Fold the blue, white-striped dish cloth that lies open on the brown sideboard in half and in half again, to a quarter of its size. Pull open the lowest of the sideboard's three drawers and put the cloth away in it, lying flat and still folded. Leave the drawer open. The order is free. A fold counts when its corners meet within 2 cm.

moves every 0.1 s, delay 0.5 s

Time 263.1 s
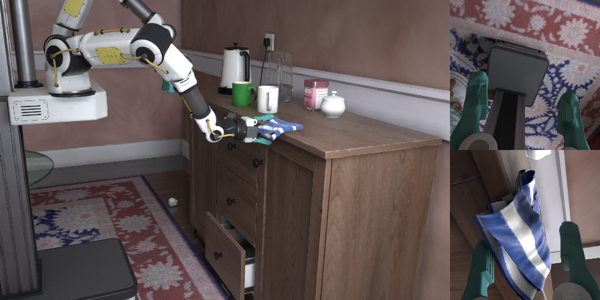C516 R539579581591507540507400503062e454515530 L449558636500600500540500408072e385462636

R499500500500500499490
R499501500500500500494
R499500501500500500491
R499500501500500500493
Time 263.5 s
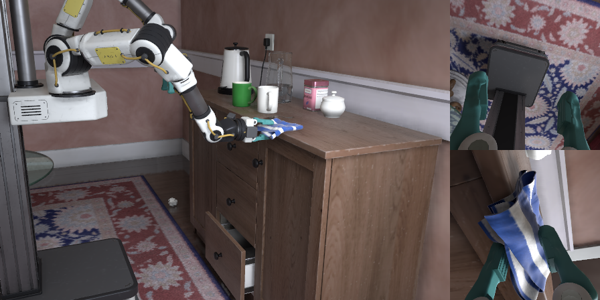C516 R539579581591508540507400503028e454515530 L449558636500600500540500408072e385462636

R499500501500500500495
hold
hold
hold
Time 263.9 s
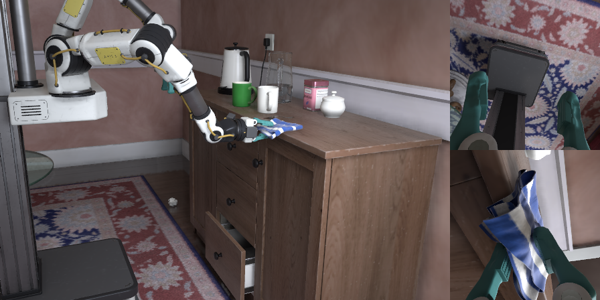C516 R539579581591507540507400503005e454515530 L449558636500600500540500408072e385462636

hold
hold
hold
hold
